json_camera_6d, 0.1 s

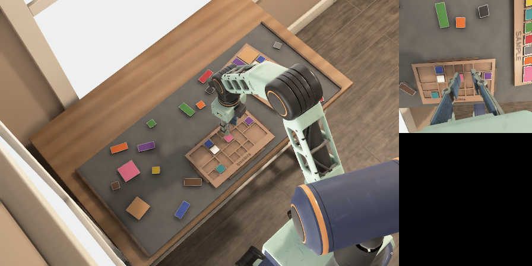R 95 -24 1650, 6 42 90, 60 -74 30, 32. Base. Camera 1547, -7 -43 -90
{"arm": {"position": [0.095, -0.024, 1.650], "rotation": [-0.796, -0.524, 0.303, 0.602, -0.739, 0.303], "gripper": 0.032}, "base": [0.000, 0.000, 0.000]}

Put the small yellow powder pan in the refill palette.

{"arm": {"position": [0.049, 0.001, 1.641], "rotation": [-0.871, -0.417, 0.258, 0.487, -0.804, 0.342], "gripper": 0.032}, "base": [0.000, 0.000, 0.000]}
